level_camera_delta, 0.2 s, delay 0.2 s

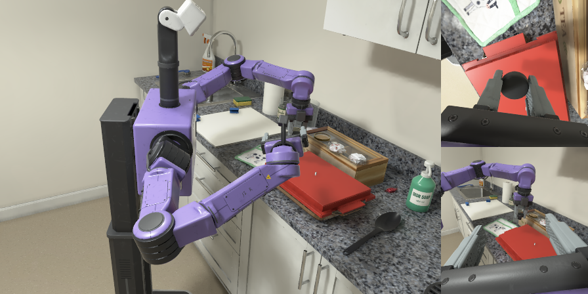R 199 481 1049, 17 7 98, 95 -29 -15, 94. L 310 646 1411, -1 100 0, 100 1 -1, 38. Base. Camera 823, 1 45 89, 100 -3 0

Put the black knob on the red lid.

R500500500 L548518395500465499463
